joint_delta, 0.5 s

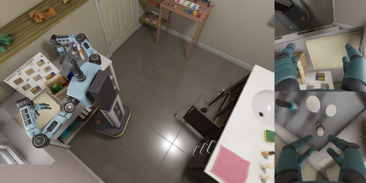R joints 96 44 -105 60 -81 83 67, 589 -353 915, 0 0 -100, -63 78 0, 33, tips 19 -24 131, 19 25 131, -19 25 131, -19 -24 131. L joints 133 88 -114 131 -77 100 105, 346 315 1022, 4 -3 -100, 50 87 0, 112, tips 19 66 131, 19 -66 131, -19 -66 131, -19 66 131. Torso joints 663. Base. Camera -588 424 2210, 17 -41 -90, -94 -33 -3

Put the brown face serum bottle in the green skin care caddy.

R472491499484500478488501t500500500i500500500m500499500r500500500 Li500500500m500500500r500500500 B500500500
